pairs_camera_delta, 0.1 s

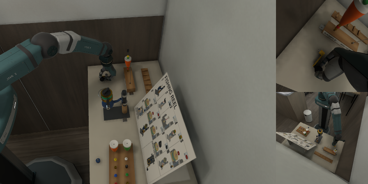R -211 -87 1291, -63 47 62, 78 43 46, 10, tips 16 29 124, 15 64 126, 6 44 75. Base. Camera 973, 4 -63 -77

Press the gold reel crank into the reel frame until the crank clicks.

position x=+0 y=+0 z=+0 rotation rx=+0.2 ry=-3.5 rz=-4.2 grip=-10 thumb thumb_x=+0 thumb_y=+6 thumb_z=-2 index index_x=+1 index_y=-5 index_z=-2 middle middle_x=+0 middle_y=+0 middle_z=-2 | base forward=+0 left=+0 turn_left=+0.0
